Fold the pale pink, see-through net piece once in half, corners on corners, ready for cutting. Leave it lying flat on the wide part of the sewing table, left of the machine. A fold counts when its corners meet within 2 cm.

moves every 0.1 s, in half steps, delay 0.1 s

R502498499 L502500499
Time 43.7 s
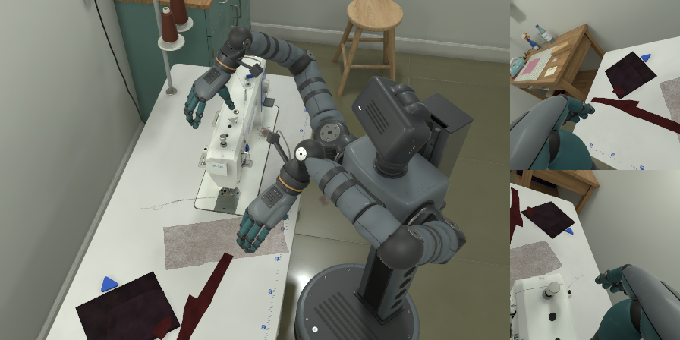C550 R468747511500600500416500445096t515488623i521606624m504606625r487607622l472604602e531738554 L500747419500600500584500555096t515512623i521394624m504394625r487393622l472396602e562706379

R502496499 L502496499
R502490499e500490500 L504490499e498490501
R504480501e500480500 L504480501e498480501
R504470501e500472500 L504470501e498470501
R504462499e498464499 L502462499e498464501
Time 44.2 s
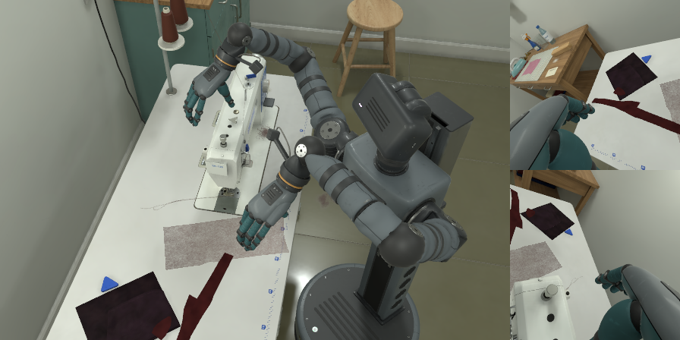C550 R468741511500600500416500445096t515488623i521606624m504606625r487607622l472604602e531734554 L500741419500600500584500555096t515512623i521394624m504394625r487393622l472396602e562702379

R502454499e496458499 L502454499e499460502
R502448499e490458497 L502448499e499458504
R502450499e492458498 L504450499e499458504
R502456499e496460499 L504458499e498460501
R504458499e500460500 L502462499e498460501
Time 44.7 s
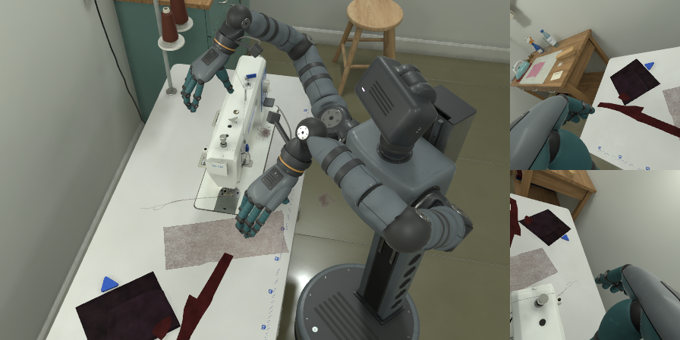C550 R468728511500600500416500445096t515488623i521606624m504606625r487607622l472604602e530722553 L500728419500600500584500555096t515512623i521394624m504394625r487393622l472396602e563690379

R504458499e500460500 L502460499e498460501
R502462501e500462500 L504462499e498460501
R502460501e498460499 L504460501e498460501
R502456499e498460499 L502458501e497460503
R504458499e498460499 L502460499e498462501
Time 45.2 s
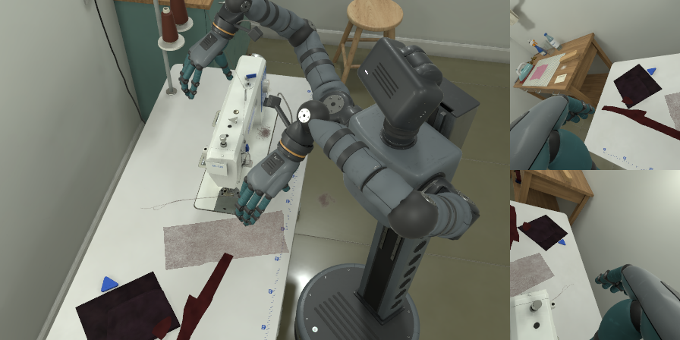C550 R468718511500600500416500445096t515488623i521606624m504606625r487607622l472604602e530711553 L500718419500600500584500555096t515512623i521394624m504394625r487393622l472396602e563679380

R504462499e500462500 L502462499e498462501
R504460499e498462499 L504460499e498462501
R502460499e498462499 L504462499e498462501
R502460499e498462499 L504460499e498462501
R502460499e498462499 L502460499e498462501
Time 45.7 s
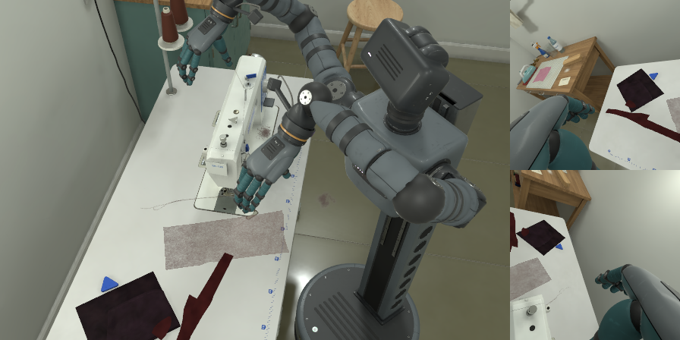C550 R468707511500600500416500445096t515488623i521606624m504606625r487607622l472604602e530700553 L500707419500600500584500555096t515512623i521394624m504394625r487393622l472396602e563668379

R504460499e498462499 L502460499e498462501
R504460499e498462499 L504462499e498462501
R504462499e500462500 L504462499e498462501
R502462499e500462500 L504462499e498462501
R502460499e498462499 L502462499e497462503
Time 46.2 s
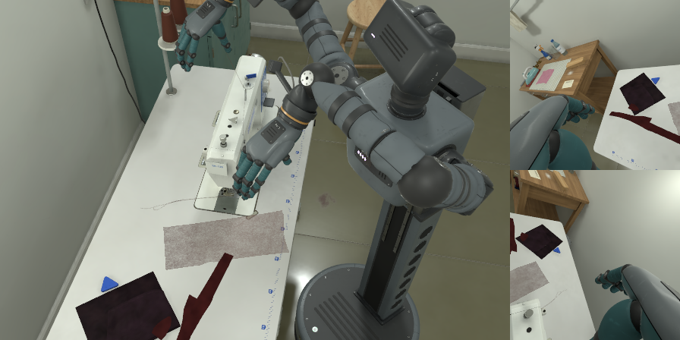C550 R468696511500600500416500445096t515488623i521606624m504606625r487607622l472604602e530689553 L500697419500600500584500555096t515512623i521394624m504394625r487393622l472396602e563657379

R504460501e498462499 L502460501e497462503
R504462499e500464500 L504462501e495462503
R504466499e504462501 L504468499e496464499
R504476499e506468502 L504478499e496470499
R504486499e502484501 L504486499e496482501
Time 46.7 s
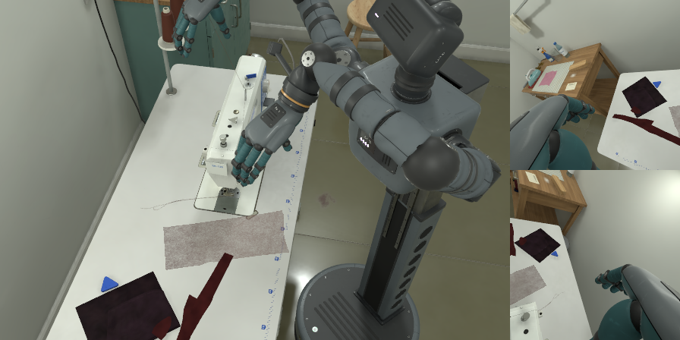C550 R468687511500600500416500445096t515488623i521606624m504606625r487607622l472604602e531679554 L500688419500600500584500555096t515512623i521394624m504394625r487393622l472396602e562647379

hold
L502498499
hold
hold
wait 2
Ri498500500m500487500r500495501
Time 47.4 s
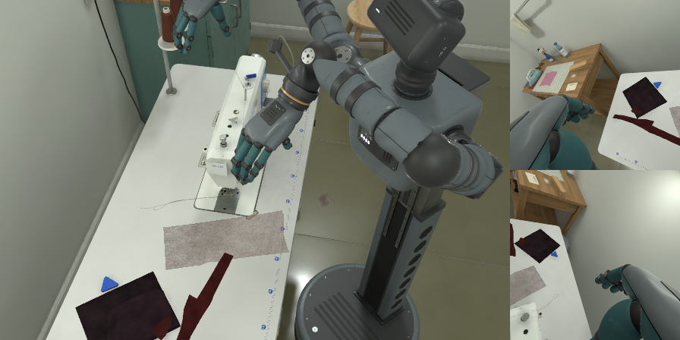C550 R468687511500600500416500445096t515488623i521606624m504606625r487607622l472604602e531678554 L500687419500600500584500555096t515512623i521394624m504394625r487393622l472396602e562646379

Ri496500500m500461491r500472499l501485506
Ri495500500m501443468r501440477l505454502
Rm502453453r502441452l507437478
Ri498500500m502476459r505465447l506452454
Rr503492467l504481457
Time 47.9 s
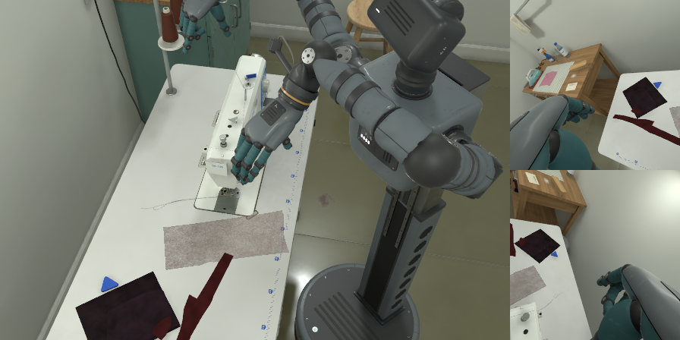C550 R468687511500600500416500445071t515488623i516604624m506544578r490540573l478537574e531678554 L500687419500600500584500555096t515512623i521394624m504394625r487393622l472396602e562646379

Rr500499491
Rr500500498l501500495
R503506495t500504501i499496501r499500498l501500497
R503524482500502500500t500510501i499490501
R502542468500506500500t500511501i500489501
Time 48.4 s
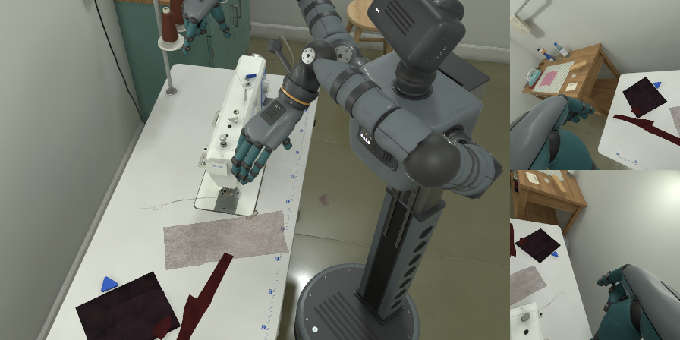C550 R468689509500600500416500446065t515492624i515600625m506543574r490540567l479539560e532679554 L500687419500600500584500555096t515512623i521394624m504394625r487393622l472396602e562646379

R501562455498508499500t500513500i500487500
R502576447498508501500t500512500i500487500
R501584440498508501500t500513500i500487500
R502588438498510499500t500514500i500487500
R502588438498510499500t500512500i500488500
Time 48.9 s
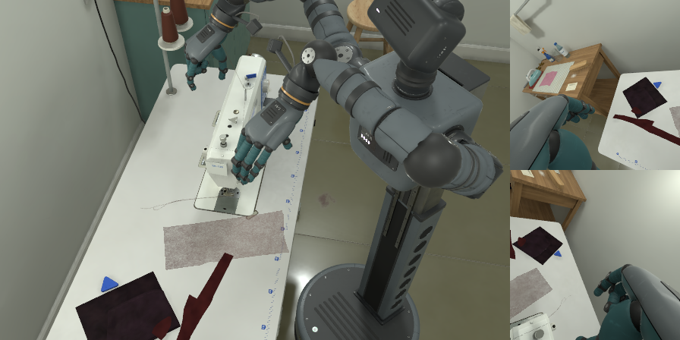C550 R468711494501600499412500453035t515512624i515580625m506543574r490540566l479539559e533679554 L500687419500600500584500555096t515512623i521394624m504394625r487393622l472396602e562646379

R502588436496510499500t500510500i500488500
R504588437496510501500t500509500i500488500
R504588439498510501500t500509500i501488500
R504586439498510499500t500509500i500495500
R502586438498510499500t500510500i500495500
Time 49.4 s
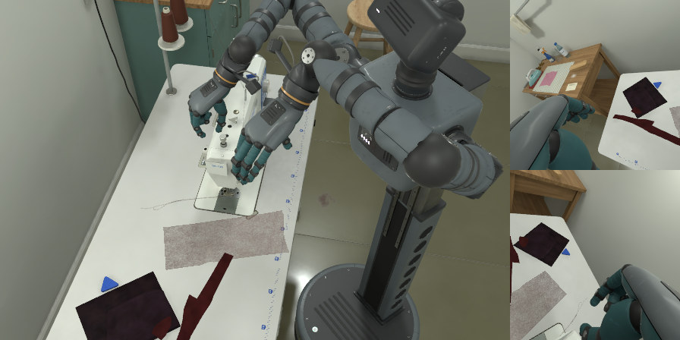C550 R468736477502600496408500461012t515526624i516563625m506543574r490540566l479539559e519683550 L500687419500600500584500555096t515512623i521394624m504394625r487393622l472396602e562646379

R502586438498510501500t500505499i500493499m500501499r500501499
R504588439498510501500t500499500i500499500m500501500r500501500
R504588439498512501500t500501500i500499500
R504586439498512501500t501511497i502491497m500500499r500500499l500500499
R504586439498510501500t500501500i500501500m500499500r500499500l500500501
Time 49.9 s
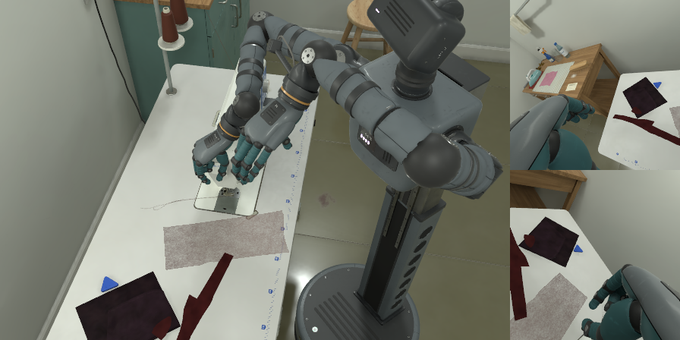C550 R469764458502600494404500471000t516536623i517555624m506544574r490540566l479539559e501703537 L500687419500600500584500555096t515512623i521394624m504394625r487393622l472396602e562646379

R504588439498510501500t500501500i500499500l500500501e465576435
R506588439498510499500t499496502i498506502m500500501r500500501l500500501
R506586439498510499500i499503501
R506586439498508501500
R505584441499508502500
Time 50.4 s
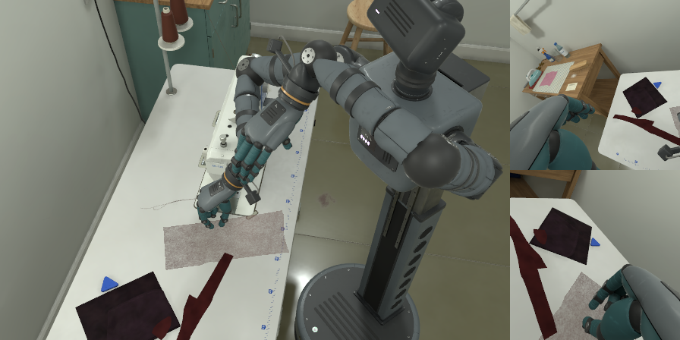C550 R470786443502600492402500479004t515533625i515560626m506544574r490540566l478539560e496724518 L500687419500600500584500555096t515512623i521394624m504394625r487393622l472396602e562646379

R506576446498508499500
R506564454498508499500
R504546468499506502500
R505528481499504502500
R503512490e498502485
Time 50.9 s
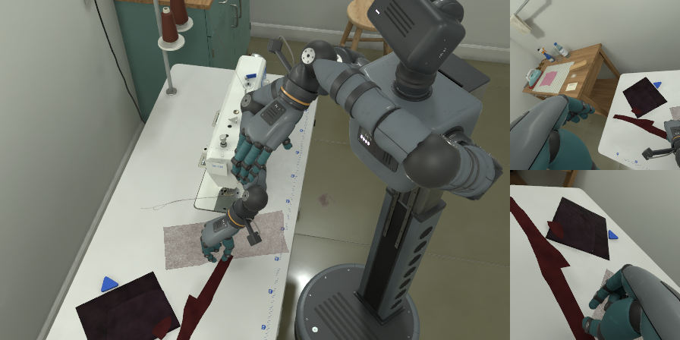C550 R471803431501600491401500486004t515533625i515560626m506544575r490540566l478539560e499735505 L500687419500600500584500555096t515512623i521394624m504394625r487393622l472396602e562646379

hold
hold
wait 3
R504498499
hold
R504498499
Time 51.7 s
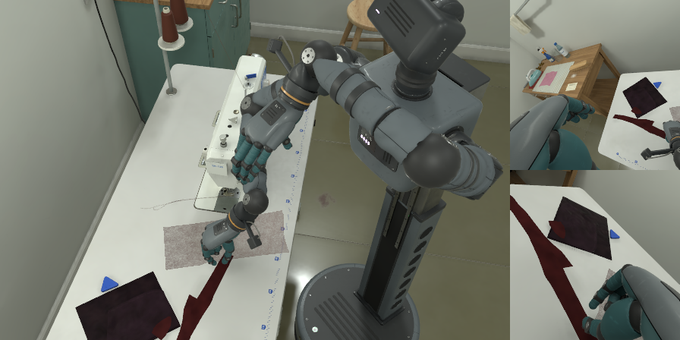C550 R471803431501600491401500486004t515533625i515560626m506544575r490540566l478539560e498735504 L500687419500600500584500555096t515512623i521394624m504394625r487393622l472396602e562646379

hold
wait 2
R502502501
R502506501500498500500
R502510499
R502510501
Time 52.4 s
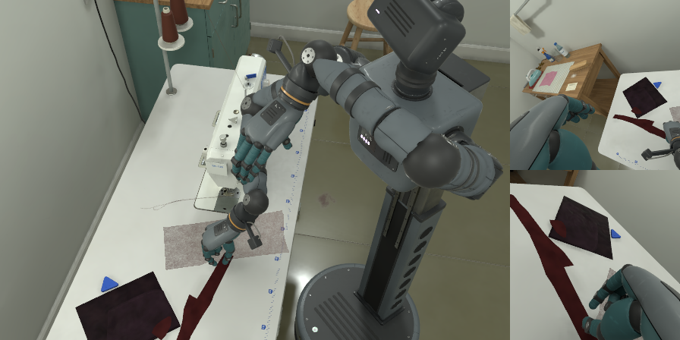C550 R471804431501600491401500485004t515533625i515560626m506544575r490540566l478539560e498735504 L500687419500600500584500555096t515512623i521394624m504394625r487393622l472396602e562646379

R502510501
R501510498
R502510499
R502508501
R502510501
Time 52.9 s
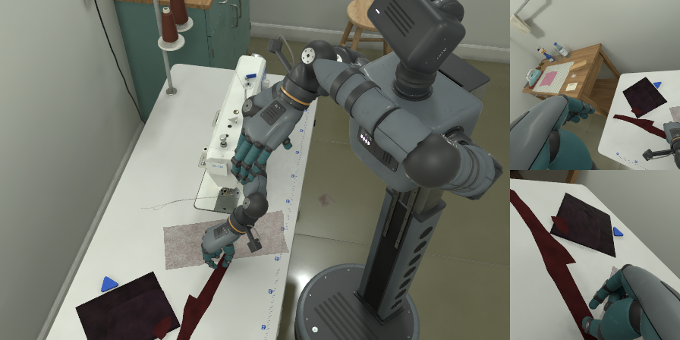C550 R471807431501600491401500485004t515533625i515560626m506544575r490540566l478539560e499736503 L500687419500600500584500555096t515512623i521394624m504394625r487393622l472396602e562646379

R502510501
R502510501
R502508499
R502508499
R502510499
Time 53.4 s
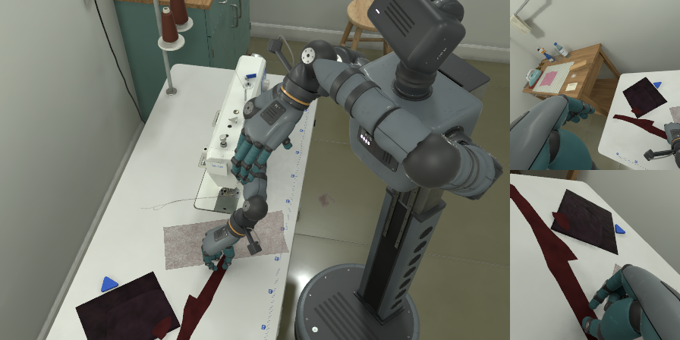C550 R471810431501600491401500485004t515533625i515560626m506544575r490540566l478539560e500737503 L500687419500600500584500555096t515512623i521394624m504394625r487393622l472396602e562646379

R502510501
R502506501
R502508501
R502512501
R502500501
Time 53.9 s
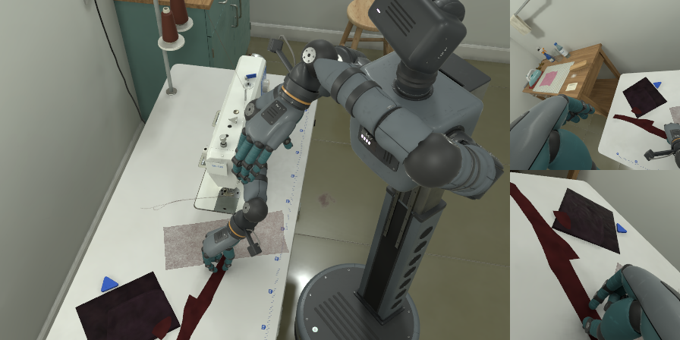C550 R471811431501600491401500485004t514533625i515560626m506544575r490540566l478539560e500738502 L500687419500600500584500555096t515512623i521394624m504394625r487393622l472396602e562646379

hold
Rt501500500
hold
Rt501500499
hold
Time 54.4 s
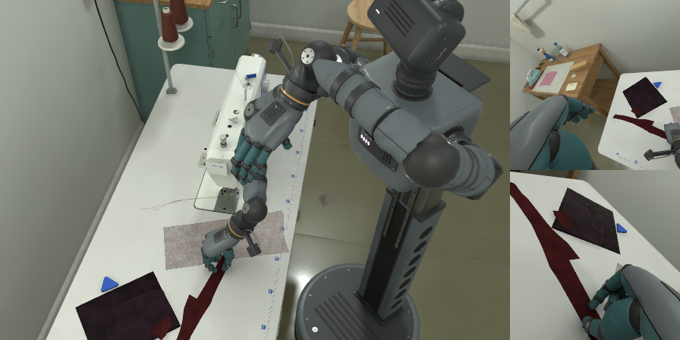C550 R471811431501600491401500485003t515534624i515560626m506544575r490540566l478539560e500738502 L500687419500600500584500555096t515512623i521394624m504394625r487393622l472396602e562646379

R503500503
R504502501
R506504493500502500500t500500501
R506502483
R507502473
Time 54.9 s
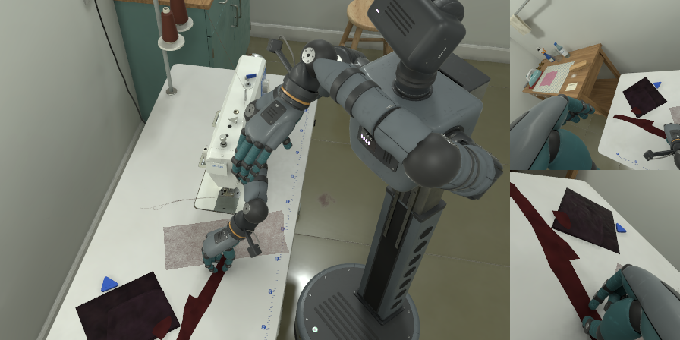C550 R471811429501600491401500486003t515534624i516560625m506544575r490540566l478539560e501738501 L500687419500600500584500555096t515512623i521394624m504394625r487393622l472396602e562646379

R507504467
R508504471t500499500
R506502477
R506502485t500498500
Ri500501500
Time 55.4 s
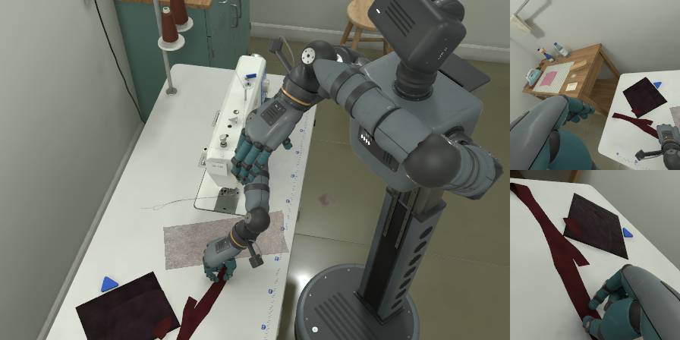C550 R472811423501600491401500486003t515534624i516560625m506544575r490540566l478539560e501740495 L500687419500600500584500555096t515512623i521394624m504394625r487393622l472396602e562646379

R505502497
hold
hold
hold
R504500499
R506486502i500501500
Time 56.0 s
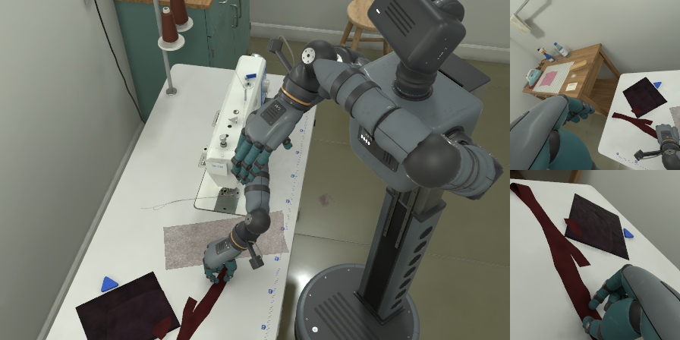C550 R472811423501600491401500486004t515533624i516560625m506544575r490540566l478539560e501740495 L500687419500600500584500555096t515512623i521394624m504394625r487393622l472396602e562646379

R509470506t500495501i499505500
R523458523t500493500i499507500
R541460540e496484547
R560476557e504486557
R571492568i500501500e514492564
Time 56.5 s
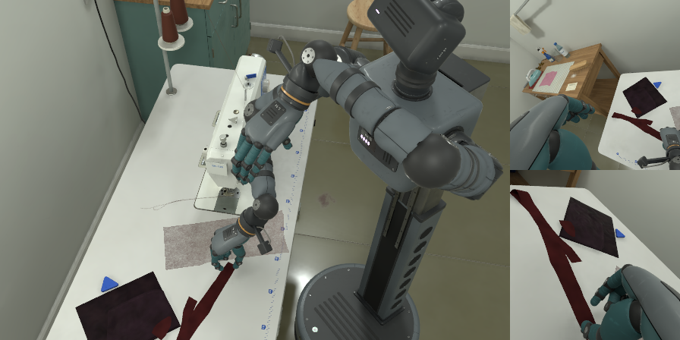C550 R482803434501600491401500486014t515526624i515567625m507544575r490540566l478539560e501737505 L500687419500600500584500555096t515512623i521394624m504394625r487393622l472396602e562646379

R576500574e520494565
R576502574e523490562
R574504573500500500500e524488558
R572508571e526488552
R564514562
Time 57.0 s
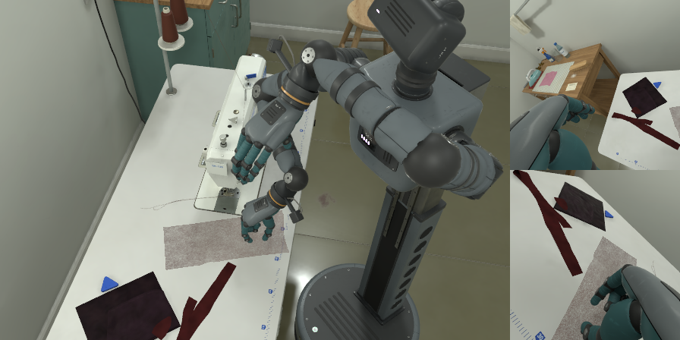C550 R502804455501600490401500486014t515526624i515567625m507544575r490540566l478539560e507734522 L500687419500600500584500555096t515512623i521394624m504394625r487393622l472396602e562646379

R553520549
R536520534
R524516521
R514510510
hold
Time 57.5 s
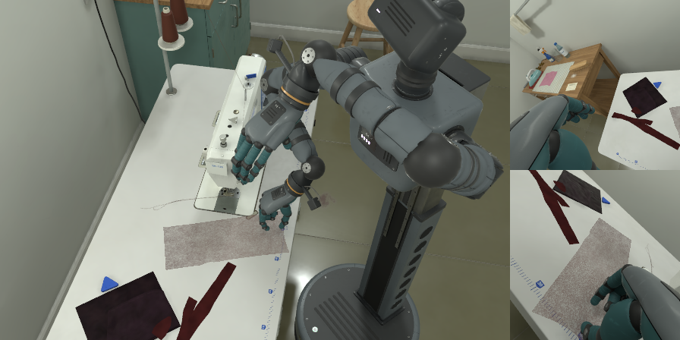C550 R509808462501600490401500486014t515526624i515567625m507544575r490540566l478539560e511734528 L500687419500600500584500555096t515512623i521394624m504394625r487393622l472396602e562646379

hold
hold
R501504498
R501510496
R503510497
R502510499
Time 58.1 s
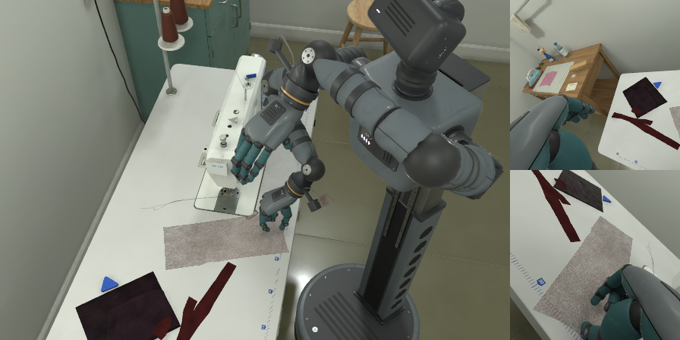C550 R509810461501600490401500486014t515526624i515567625m507544575r490540566l478539560e512735527 L500687419500600500584500555096t515512623i521394624m504394625r487393622l472396602e562646379

R502510499
R502510499
R502506501
Rt500503500i500498500
Rt500504500i500496500
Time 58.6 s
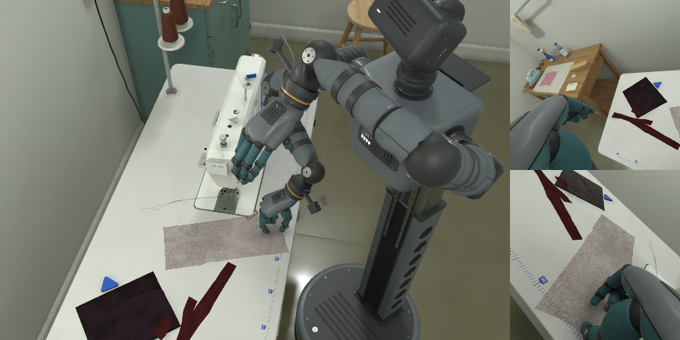C550 R509811461501600490401500486014t515526624i515567625m507544575r490540566l478539560e512736527 L500687419500600500584500555096t515512623i521394624m504394625r487393622l472396602e562646379

R500504500
Rt500504500i500495500
Rt500504500i500496500
Ri500495500
Rt500504500i501495500
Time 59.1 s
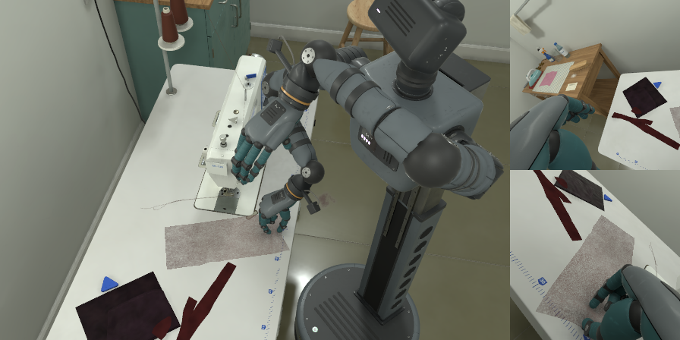C550 R508811461501600490401499486005t515532624i515561625m507544574r490540566l478539560e512735526 L500687419500600500584500555096t515512623i521394624m504394625r487393622l472396602e562646379

Ri501495500
Rt500504500i501495500
R504504501t500504500i500495500
Rt500504500i500495500
Rt500504500i501495499
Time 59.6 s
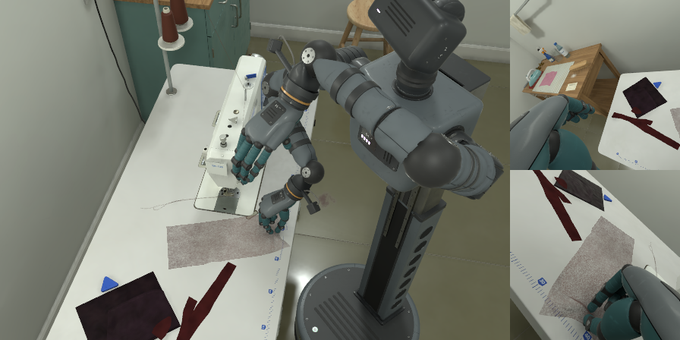C550 R508811461501599490401499486000t515538624i516553626m506544574r490540566l478539560e512735526 L500687419500600500584500555096t515512623i521394624m504394625r487393622l472396602e562646379

Rt500504500i501494498
Rt500504500i501494498
Rt499500500i501495499
Rt500504499m500500499r500500499l500500499
R503504503t501509497i502490497m500500497r500500497l501500498
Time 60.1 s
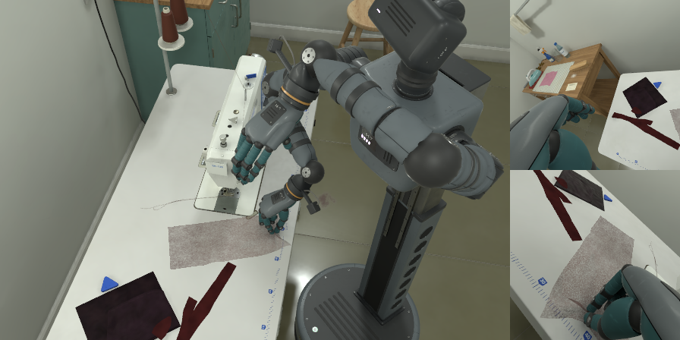C550 R508811461501599490401500486000t515539625i517552626m506544574r490540566l478539560e512735526 L500687419500600500584500555096t515512623i521394624m504394625r487393622l472396602e562646379

R503498503t501512496i502488495l501500497
R504490501m500500497r500500497
R498476499501500498500m500500497r500500497l501500497
R490466499502500494500i501488496m500500497r500500497
R478462496501500488500m500500497r500500497l501501498
